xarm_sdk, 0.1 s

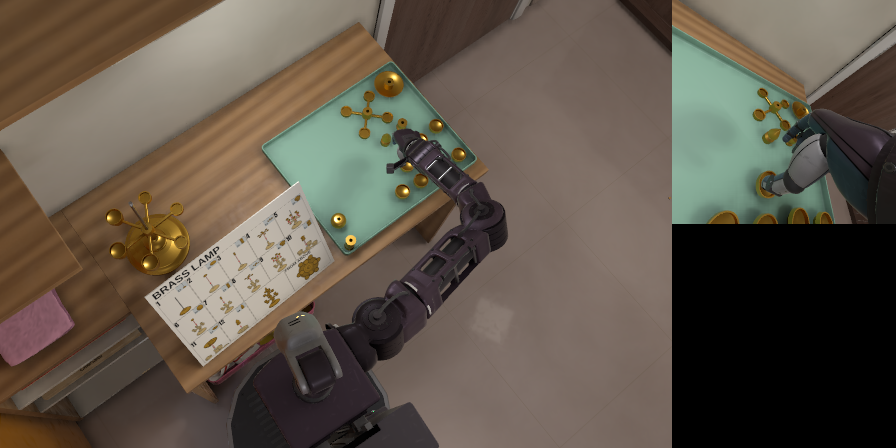R 446 -529 105, 0 1 -100, 94 -34 0, 35, tips 12 7 104, 12 71 105, 6 37 62, -8 34 55, -18 32 50. Base. Camera -15 79 1688, 23 -22 -95, -54 -84 6
arm.set_servo_cartesian([445.8, -529.4, 104.8, -179.7, -0.5, 70.0])
arm.set_gripper_position(366)
arm.move_thumb(12.1, 6.8, 104.3)
arm.move_index(12.4, 71.5, 105.3)
arm.move_middle(5.6, 36.8, 62.1)
arm.move_ring(-7.9, 33.6, 55.3)
arm.move_little(-17.6, 32.4, 50.2)
base.move(0.0, 0.0, 0.0)

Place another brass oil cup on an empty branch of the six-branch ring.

arm.set_servo_cartesian([430.0, -560.1, 73.2, -180.3, -0.2, 63.5])
arm.set_gripper_position(368)
arm.move_thumb(12.3, 6.8, 104.4)
arm.move_index(12.5, 71.3, 105.3)
arm.move_middle(5.6, 36.8, 62.2)
arm.move_little(-17.4, 32.4, 50.4)
